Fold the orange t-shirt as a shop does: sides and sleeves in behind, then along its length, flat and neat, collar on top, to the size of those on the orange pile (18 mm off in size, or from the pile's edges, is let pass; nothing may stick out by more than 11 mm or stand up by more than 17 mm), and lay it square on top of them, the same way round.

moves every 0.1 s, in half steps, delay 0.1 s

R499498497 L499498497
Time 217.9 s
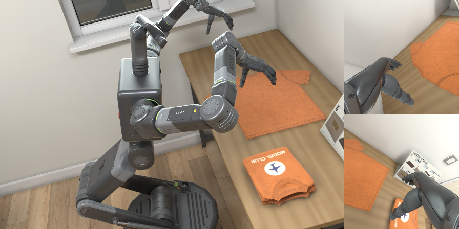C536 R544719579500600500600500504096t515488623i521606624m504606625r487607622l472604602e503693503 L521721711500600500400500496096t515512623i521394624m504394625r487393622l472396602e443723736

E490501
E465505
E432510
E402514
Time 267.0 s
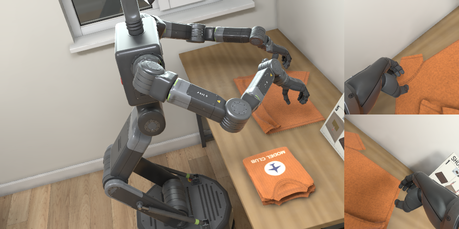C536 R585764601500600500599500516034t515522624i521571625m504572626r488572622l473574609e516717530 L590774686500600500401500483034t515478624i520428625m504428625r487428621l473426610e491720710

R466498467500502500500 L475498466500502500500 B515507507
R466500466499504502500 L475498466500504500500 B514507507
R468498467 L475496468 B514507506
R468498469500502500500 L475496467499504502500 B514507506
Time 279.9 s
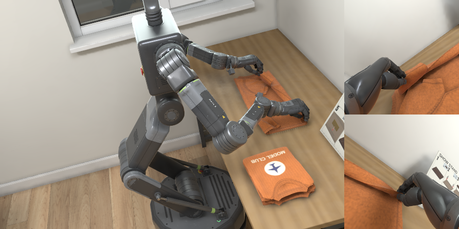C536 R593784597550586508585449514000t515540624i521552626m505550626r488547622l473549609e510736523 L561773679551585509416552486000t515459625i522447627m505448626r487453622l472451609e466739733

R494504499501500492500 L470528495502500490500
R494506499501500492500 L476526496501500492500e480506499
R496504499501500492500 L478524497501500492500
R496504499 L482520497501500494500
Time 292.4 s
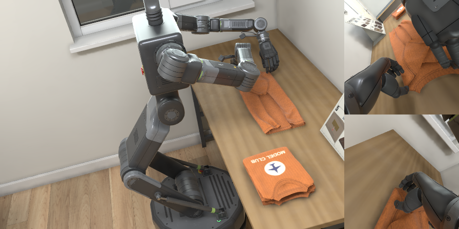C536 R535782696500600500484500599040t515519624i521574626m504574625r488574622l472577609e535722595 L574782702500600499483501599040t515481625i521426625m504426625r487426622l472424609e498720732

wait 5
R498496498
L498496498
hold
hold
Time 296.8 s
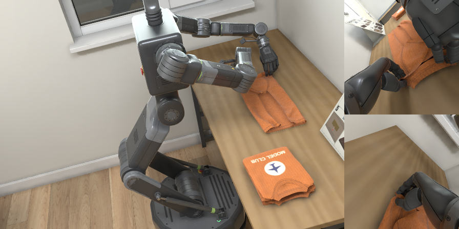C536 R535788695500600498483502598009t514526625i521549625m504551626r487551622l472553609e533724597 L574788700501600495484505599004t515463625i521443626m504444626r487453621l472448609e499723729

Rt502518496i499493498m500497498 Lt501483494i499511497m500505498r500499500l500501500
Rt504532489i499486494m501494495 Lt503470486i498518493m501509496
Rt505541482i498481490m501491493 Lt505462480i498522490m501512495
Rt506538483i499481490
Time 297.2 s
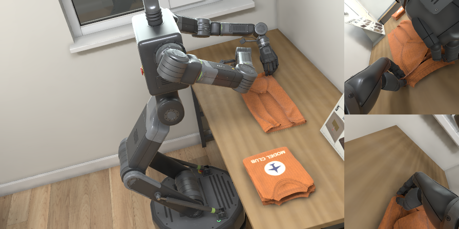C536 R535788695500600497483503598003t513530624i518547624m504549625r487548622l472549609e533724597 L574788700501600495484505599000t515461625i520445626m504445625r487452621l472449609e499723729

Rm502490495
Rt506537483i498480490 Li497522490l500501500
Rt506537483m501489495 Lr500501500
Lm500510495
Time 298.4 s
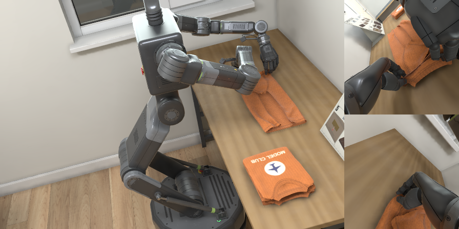C536 R536783692500600501484499599000t513532624i521547625m503548626r487547622l472548609e535723592 L574783698500600500483500599000t516459625i524446626m504447625r487453621l473451609e499722730

R503450470508500501500 L503450470510500502500
R504444462510500502500t507538482 L504444462512500502500
R505442456512500502500 L507440457512500502500
R506440450512500502500 L506438450512502502500
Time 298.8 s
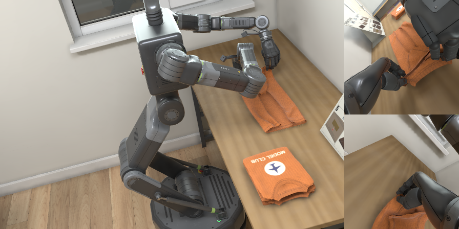C536 R537773686499600507484493598000t513533624i521547625m503549626r487547622l472548609e539722583 L575773692499600507483493598000t516459625i524445626m503447625r487453621l473451609e500718731

R506440448512500502500 L506440448512502502500
R506446450510500502500m502488493e514482439 L506446448512500502500
R505452452510500504500 L506452450510500502500
R505460454510500504500 L505458454510500502500
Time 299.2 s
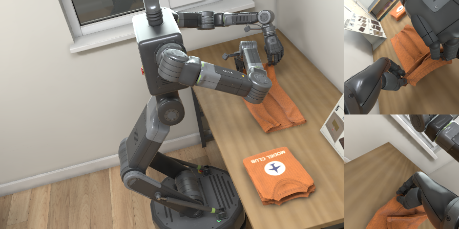C536 R538762677498599515484485598000t513533624i521548625m504549626r487547622l472548609e542719570 L577762683498599515484485598000t516459625i524446626m503447625r487453621l473451609e506714729

R505464454508500501500 L505464454510500502500e530476478
R505470458506500501500 L505468458508500501500
R504474464506498501500 L504474462506500501500
R503480470 L503480468506500501500
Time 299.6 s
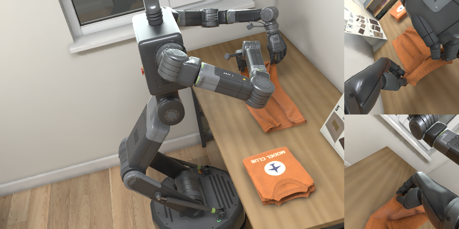C536 R540755668497598520484480597000t513533624i521548625m504549626r487547622l472548609e542717560 L578756675497598520484479597000t516459625i524446626m503447625r487453621l473451609e511710725

R502484476504500501500 L502484474506500501500
R500490486 L500488486
R499494494
hold
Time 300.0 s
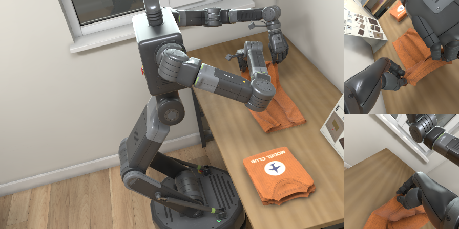C536 R540753665497597522484478596000t513533624i521548625m504549626r487547622l472548609e542717554 L579753670496597524484476596000t516459625i524446626m503447625r487453621l473451609e515708722

hold
hold
hold
B500499500
B500492500
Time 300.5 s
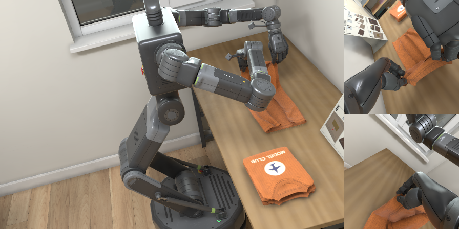C536 R540753665497597522484478596000t513533624i521548625m504549626r487547622l472548609e542716554 L579753671496597523484476596000t516459625i524446626m503447625r487453621l473451609e515708722

L498498498 B500479500
B500464501
B500453501
B500447500
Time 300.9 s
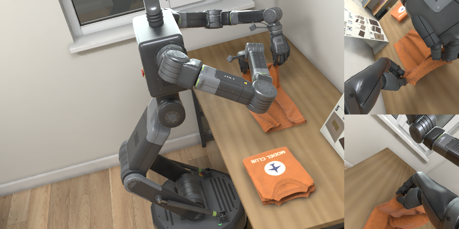C536 R541753658497598521484478596000t513533624i521548625m504549626r487547622l472548609e543716545 L580753664496597523484477596000t516459625i524446626m503447625r487453621l473451609e516708713

B500447500
B500452500
B500460501
B500474501
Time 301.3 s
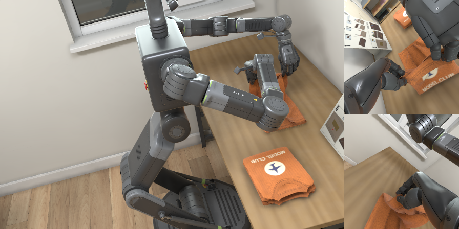C536 R545753633496597523484477596000t513533624i521548625m504549626r487547622l472548609e547716524 L584753639496597524484476596000t516459625i524446626m503447625r487453621l473451609e520708691

B500489500
hold
hold
hold
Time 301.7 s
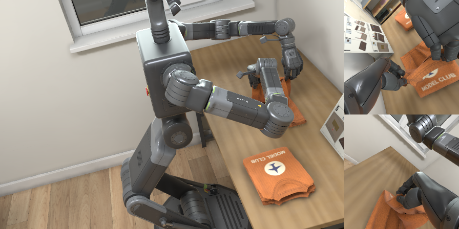C536 R546753627497597522484477596000t513533624i521548625m504549626r487547622l472548609e548716517 L585753633496597524484476596000t516459625i524446626m503447625r487453621l473451609e520708685

hold
hold
hold
hold
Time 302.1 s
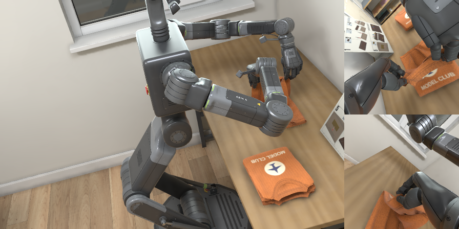C536 R546753627497597522484478596000t513533624i521548625m504549626r487547622l472548609e548716517 L585753633496597523484476596000t516459625i524446626m503447625r487453621l473451609e521708684

hold
hold
R499504494502500500500 L499502494502500500500
R500510488506500501500 L500508488504500501500
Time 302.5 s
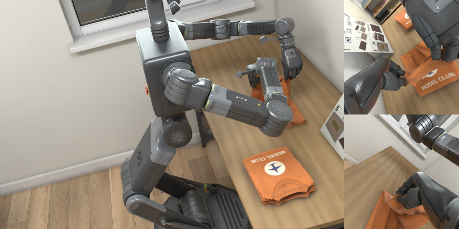C536 R546753627497597522484478596000t513533624i521548625m504549626r487547622l472548609e548716517 L585753633496597523484476596000t516459625i524446626m503447625r487453621l473451609e521708684

R501516482508500501500 L501514482506500501500
R501518478508500501500 L501516480506500499500
R504522476510500502500 L502522476508500499500
R502526474514500502500 L502524476510500502500
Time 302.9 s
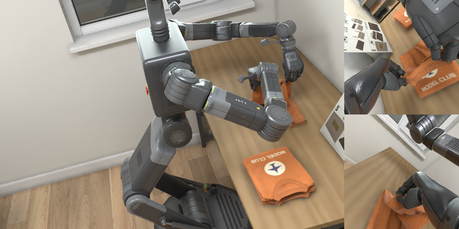C536 R547756625496596526484473595000t513533624i521548625m504549626r487547622l472548609e546719513 L586756631495596526484473595000t516459625i524446626m503447625r487453621l473451609e522709682

R504530472516500503500 L504528472510500502500
R505534468516500503500 L505530468512500502500
R505536466516500503500 L503532466512500502500
R504536464518500503500 L503534466514500500500
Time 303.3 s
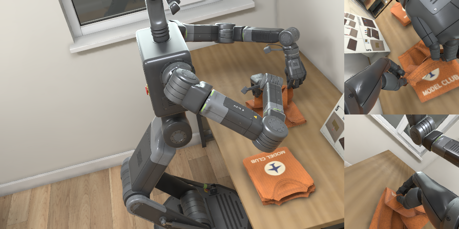C536 R548762620494593536484464592000t513534624i521548625m504549626r487547622l472548609e540724505 L587762626494594533484467593000t516459625i524446626m503448625r487453621l473451609e525710676

R504538462520500503500 L506536464516500501500
R506538462520500503500 L506538464516500501500
R503538466520500503500 L505536466514500502500
R503536468518500503500 L503534470514500502500
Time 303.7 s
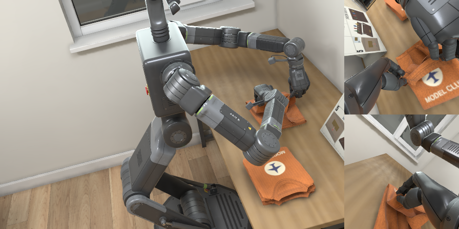C536 R549769613492588547485452586000t513534624i521548625m504549626r487547622l472548609e531731498 L588769619493590543485457589000t516459624i524446626m503448625r487453621l473451609e529711666

R502534472514500502500 L502530472512502502500
R504530476512500500500 L502528474512502500500
R501526480510500500500 L501524478510500500500
R501520482508500501500 L501520482508500499500
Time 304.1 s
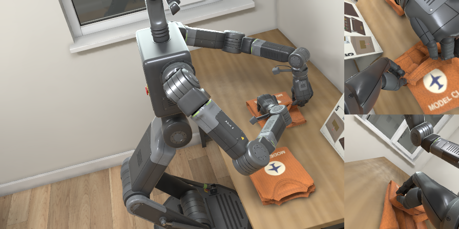C536 R550776607490582557486443581000t513534624i521549625m504549626r487547622l472548609e522738496 L589776613491586550486449585000t516459624i524446626m503448625r487453621l473451609e531712655

R500516486506500501500 L502516486506500501500
R500512490504500501500 L502512490506500501500
R499508496 L499506496
hold
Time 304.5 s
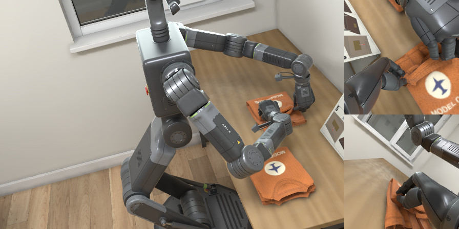C536 R551780604490579561487439578000t513534624i521549625m504549626r487547622l472548609e518741496 L590780610490583555486444582000t516459624i524446626m503448625r487453621l473451609e532713648

L498498502
hold
hold
R500498500
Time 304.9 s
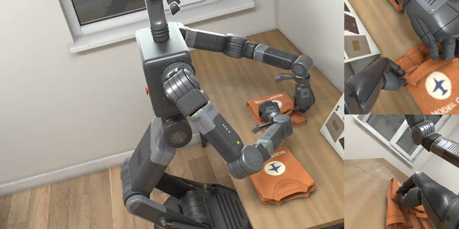C536 R551780604490579560487439578000t513534624i521549625m504549626r487547622l472548609e518741496 L590780610491583555486444582000t516459624i524446626m503448625r487453621l473451609e532713648

hold
L499498504
R498498502
hold
L498498502
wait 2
